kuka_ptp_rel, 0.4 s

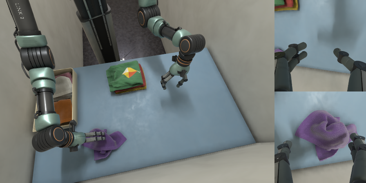R joints 30 17 59 27 -86 -86, 584 -341 76, 10 20 -97, 21 95 22, 126, tips 0 -75 145, 12 74 146, -12 74 146. L joints 20 -5 91 9 -100 -108, 555 152 157, 17 -24 -96, 39 91 -16, 61, tips 0 39 146, 12 -38 147, -12 -38 147. Torso joints 800. Base. Camera 729 -149 760, -35 20 -92, 49 87 0

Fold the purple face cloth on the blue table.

R: PTP_REL {A1 -0.78, A2 -0.21, A3 2.44, A4 -7.33, A5 -2.35, A6 -6.82}
L: GRIP(60.8)
